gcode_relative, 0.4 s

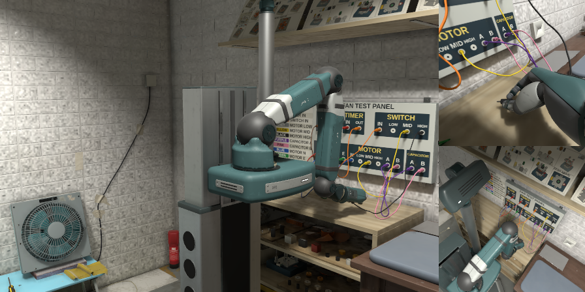R 71 524 38, -51 69 -51, 81 58 -1, 0, tips 16 36 124, 16 57 125, 7 45 64. Base. Camera 850 -830 457, -75 65 -14, 66 75 -1

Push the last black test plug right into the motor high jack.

G91 G1 X2.8 Y-15.6 Z34.4 A-4.9 B10.2 C-6.1 S0.0
M100 (thumb) 0.7 1.5 -0.5
M100 (index) 0.6 -1.3 -0.4
